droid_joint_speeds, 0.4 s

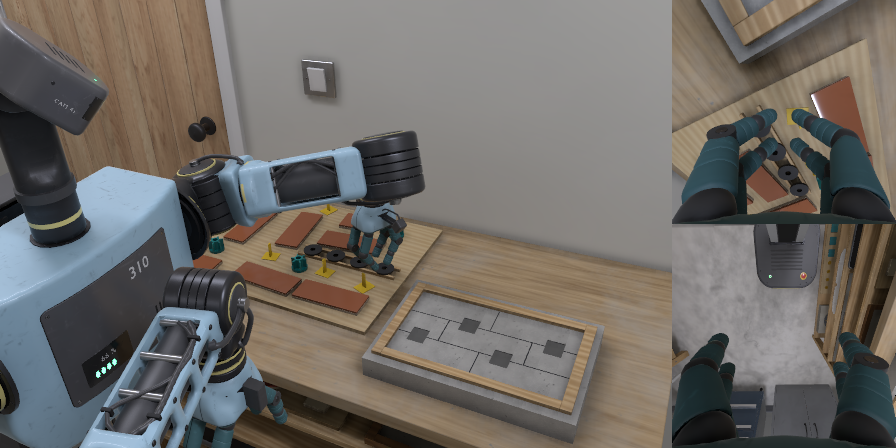R joints 91 23 -80 128 98 -98 15, 284 -20 212, 0 0 -100, 0 100 0, 112, tips 19 -66 131, 19 66 131, -19 66 131, -19 -66 131. L joints 103 16 107 115 -93 -66 -65, 177 574 81, 0 0 -100, -45 -89 0, 14, tips 19 15 131, 19 -15 131, -19 -15 131, -19 15 131. Torso joints 748. Base. Camera 676 -406 832, -44 73 -52, 88 47 -7

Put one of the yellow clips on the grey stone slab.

[0.00, -0.01, 0.00, 0.00, 0.00, 0.00, 0.00, 0.00, 0.000, 0.000, 0.000, 0.000, 0.000, 0.000, 0.000, 0.000, 0.000, 0.000, 0.000, 0.000, 0.00, 0.13, -0.08, -0.03, -0.03, -0.05, -0.10, 0.87, 0.000, 0.000, 0.000, 0.000, 0.000, 0.000, 0.000, 0.000, 0.000, 0.000, 0.000, 0.000, 0.000, 0.000, 0.000, 0.000]
